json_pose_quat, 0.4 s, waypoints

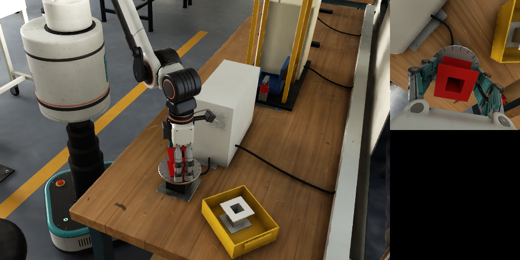R 220 -701 932, 0 0 -100, -17 -99 0, 89. Camera -48 -1413 1619, 32 74 -60, 93 -37 4
{"arm": {"position": [0.220, -0.701, 0.932], "rotation": [0.001, 0.996, -0.086, 0.000], "gripper": 0.089}}

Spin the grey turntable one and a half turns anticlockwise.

{"arm": {"position": [0.219, -0.700, 0.929], "rotation": [0.000, 0.956, 0.294, 0.000], "gripper": 0.088}}
